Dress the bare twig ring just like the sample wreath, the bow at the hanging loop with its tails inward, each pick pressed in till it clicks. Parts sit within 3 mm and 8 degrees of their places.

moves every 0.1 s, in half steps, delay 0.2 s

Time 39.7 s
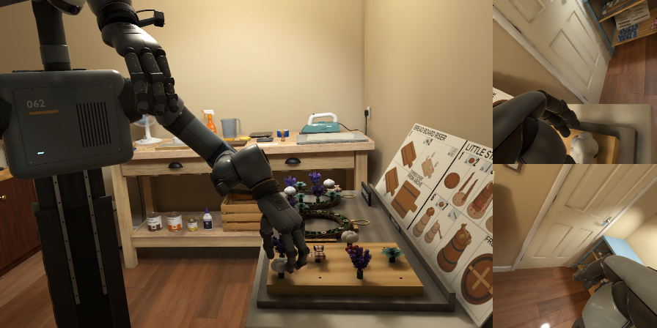C513 R462505399500600501556501417096t517487622i529606623m506607625r482607621e368472381 L511592427500600500441500581055t517489624i527418624m506417624r487460567e479555535

hold
hold
Lt500497500i500503500m500503500
Lt500491500i499508500m500508500
Lt500497500i500501500m500501500
Lt501489499i500505500m500504499r500500498
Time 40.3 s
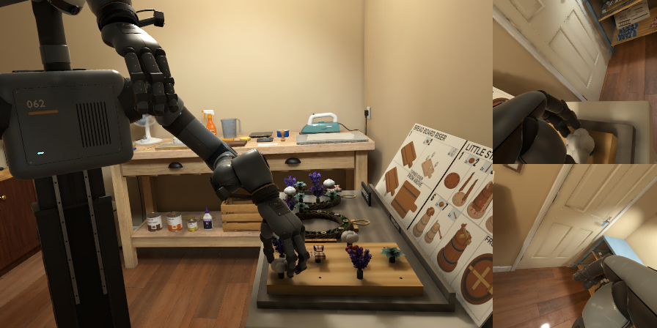C513 R462505399500600501556501417096t517487622i529606623m506607625r482607621e368472381 L511593427500600500441500581045t517484624i526422625m506422624r487460567e479556535

Lt500498500i500504500m500504500r500500499
Lt500496500r500500501
Lt500502500i500499500m500504501r500500501
Lt500493499i500502500m500502500
Lt501484497i499508499m500505498r500500497
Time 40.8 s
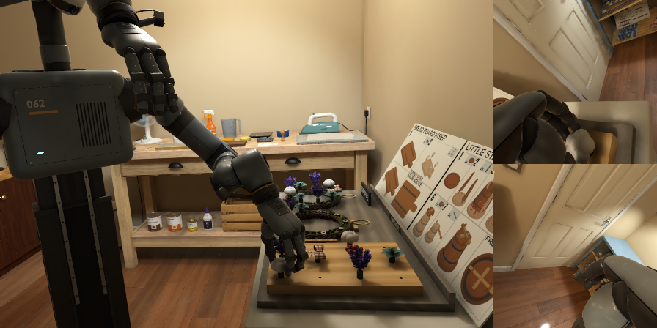C513 R462505399500600501556501417096t517487622i529606623m506607625r482607621e368472381 L511593427500600500441500581038t517480624i526425625m506427625r487460567e479556535

Lt502474493i499514497m500510496
Li499515497r500500497
Lt503479494i499515497m500509497r500500497
Lt503483496i499513498m500507499r500500497
Lt503487497i499509498m500505499r500500497
